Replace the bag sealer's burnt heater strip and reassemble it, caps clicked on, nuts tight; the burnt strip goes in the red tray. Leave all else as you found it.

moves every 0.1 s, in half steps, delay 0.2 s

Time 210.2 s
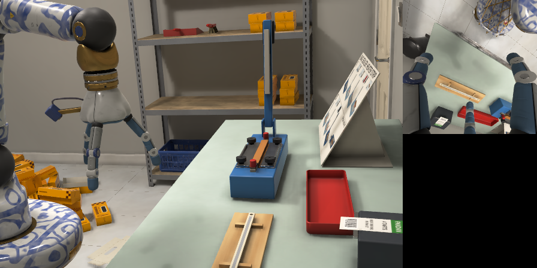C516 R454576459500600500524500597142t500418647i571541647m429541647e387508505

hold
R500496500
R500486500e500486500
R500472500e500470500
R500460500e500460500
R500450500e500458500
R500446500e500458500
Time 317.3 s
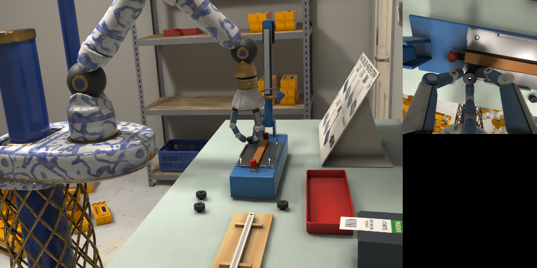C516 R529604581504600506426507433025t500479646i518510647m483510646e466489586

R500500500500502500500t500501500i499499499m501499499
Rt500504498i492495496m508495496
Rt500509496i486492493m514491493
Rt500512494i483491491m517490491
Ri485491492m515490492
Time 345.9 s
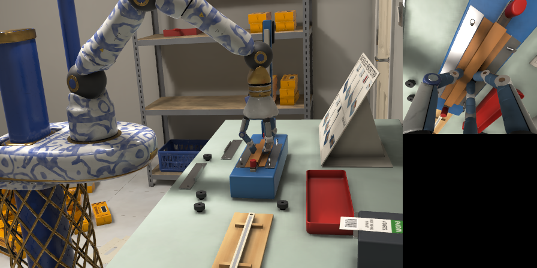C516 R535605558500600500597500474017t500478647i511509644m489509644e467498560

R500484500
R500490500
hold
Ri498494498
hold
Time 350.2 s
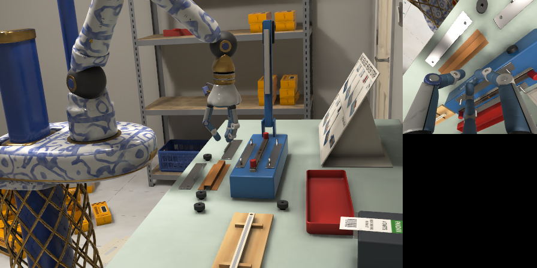C516 R514598572496600499598504521016t500484645i513507644m486508644e454487564

R582500549502400496500
R577500545502406496500
R564500537503424498500
R546500527503444498500
R524500515502470496500
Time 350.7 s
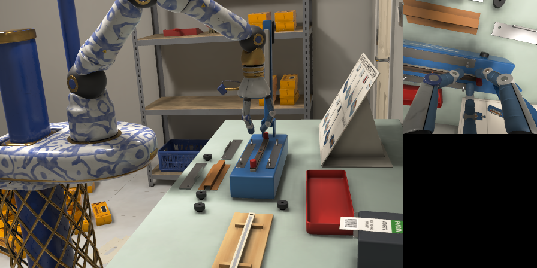C516 R536597584499600499543501590026t500479647i518510647m482510646e469500561

R508500505
hold
hold
R498512501500500500500
R497524502
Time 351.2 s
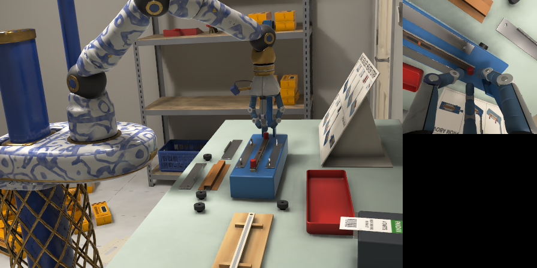C516 R541597587500600500525500597026t500479647i518510647m482510646e471502561

R498528501
R500524500
R499514498
hold
hold
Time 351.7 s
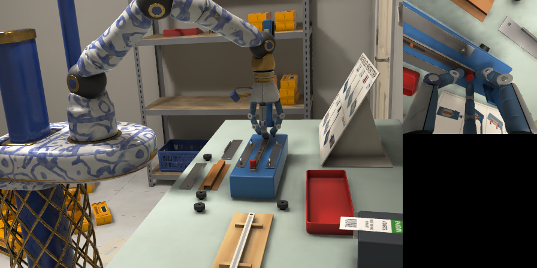C516 R541603587500600500525500597026t500479647i518510647m482510646e473504561

Rt500503500i498499500m502499500
Rt500505500i496498500m504498500
Rt500505500
Rt500505500i496497500m504498500
Rt500505500i496497500m504498500
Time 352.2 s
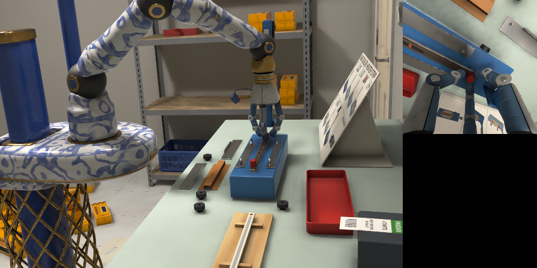C516 R541603587500600500525500597019t500483647i515509647m485509646e473504561

Rt500505500i496497500m504498500
Rt500502500i499500500m500499500
Rt500507496i490495494m509495495
Rt500514492i482490488m518490489
Rt500519488i476486483m524486483
Rt500518489i477487484
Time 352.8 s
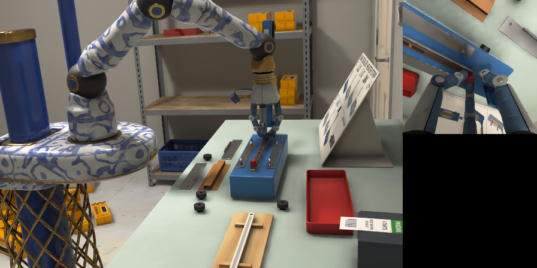C516 R541604587500600500525500597010t500488646i511507646m488507646e473504560

hold
Rt500517490
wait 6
R500494500
R500490500e499500496
R500486500e499500496
R500486500
R500488500
R500490500
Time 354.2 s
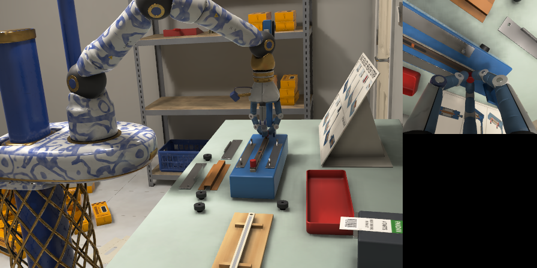C516 R541601587500600500525500597010t500489646i511506646m488507646e472504560

R500490500
R500492500
hold
hold
hold
